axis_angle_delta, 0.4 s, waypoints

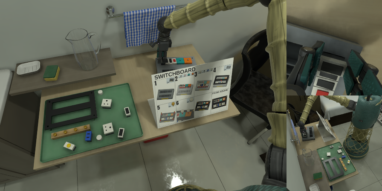R 706 -660 82, -1 1 -100, 60 -80 -1, 46. Base. Camera 367 64 800, 31 -47 -82, -83 -55 0

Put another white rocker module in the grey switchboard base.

position: 0.0 0.0 -1.0; gripper: 3.4
base: 0.0 0.0 0.0
